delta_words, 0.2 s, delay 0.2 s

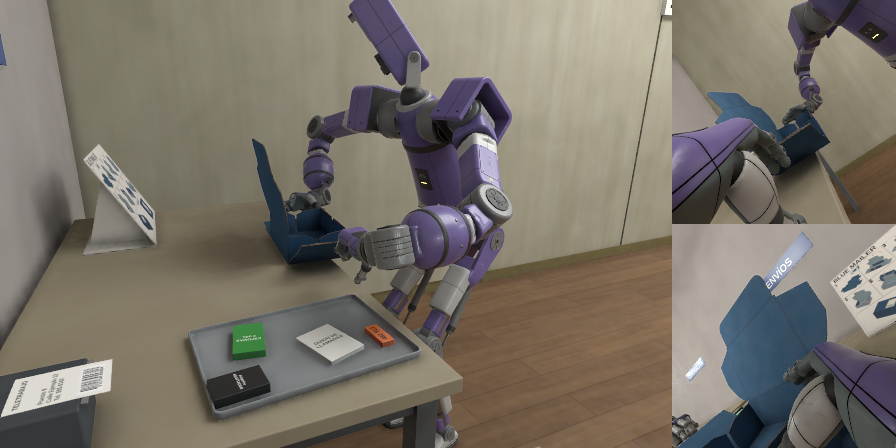R -96 352 1338, 29 17 -94, -89 -31 -33, 96, tips 15 -15 121, 21 101 126, 5 106 125, -8 107 120. L 32 365 907, -21 84 50, 33 54 -77, 56, tips 15 -11 124, 24 -82 125, 6 -82 125, -10 -40 66. Base. Camera 1230, 0 29 96, 100 1 0

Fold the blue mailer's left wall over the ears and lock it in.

R down 4 away 1 tipright 1t499501500i500503499m499499500r496494502 L left 18 down 16 away 48 tipaway 1 cw 4t500500500i500500500m500500500r500500499 B500500500
